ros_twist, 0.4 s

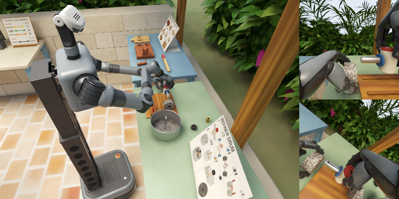R 616 74 139, -2 0 -100, 96 -28 -2, 35, tips 17 20 124, 26 71 125, 6 72 124, -14 43 56. L 645 189 66, 29 -66 -70, -94 -4 -35, 72, tips 15 -1 124, 27 -87 125, 6 -93 124, -13 -42 57. Base. Camera 83 -892 1011, 28 68 -67, 92 -39 -2

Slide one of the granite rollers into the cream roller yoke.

right_twist: {linear: {x: 0.008, y: 0.025, z: -0.104}, angular: {x: 0.00, y: 0.00, z: 0.00}}
right_gripper: {position: 0.020}
right_thumb: {thumb_x: 0.000, thumb_y: 0.000, thumb_z: 0.000}
right_index: {index_x: 0.000, index_y: 0.000, index_z: 0.000}
right_middle: {middle_x: 0.000, middle_y: 0.000, middle_z: 0.000}
right_ring: {ring_x: 0.000, ring_y: 0.000, ring_z: 0.000}
left_twist: {linear: {x: 0.003, y: 0.013, z: 0.001}, angular: {x: 0.00, y: 0.00, z: 0.00}}
left_gripper: {position: 0.057}
left_thumb: {thumb_x: 0.000, thumb_y: 0.000, thumb_z: 0.000}
left_index: {index_x: 0.000, index_y: 0.000, index_z: 0.000}
left_middle: {middle_x: 0.000, middle_y: 0.000, middle_z: 0.000}
left_ring: {ring_x: 0.000, ring_y: 0.000, ring_z: 0.000}
cmd_vel: {linear: {x: 0.000, y: 0.000}, angular: {z: 0.000}}
